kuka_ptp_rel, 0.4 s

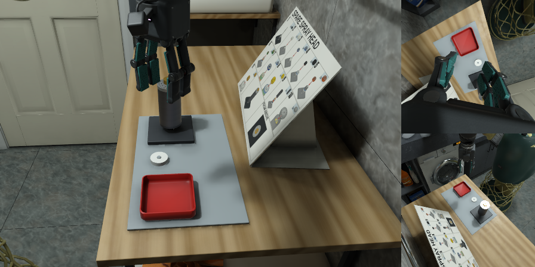R joints 136 25 71 99 -49 -87 17, 631 24 265, 0 0 -100, -76 65 0, 57. Torso joints 424. Camera 644 -502 540, 8 80 -59, 100 -9 2

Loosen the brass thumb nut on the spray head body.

PTP_REL {A1 4.84, A2 -10.54, A3 -7.50, A4 -4.31, A5 8.07, A6 7.60, A7 41.14}
GRIP(41.8)
